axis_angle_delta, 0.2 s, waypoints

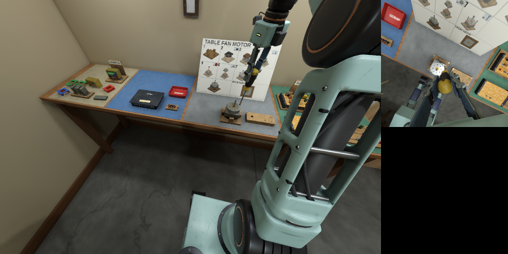R 553 16 234, 2 2 -100, 67 -74 0, 31. Base. Camera -6 152 522, 61 14 -78, 22 -98 0

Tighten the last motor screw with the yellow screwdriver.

position: 0.0 0.0 0.0; rotation: -0.18 0.07 0.98 1.2; gripper: 0.0
base: 0.0 0.0 0.0
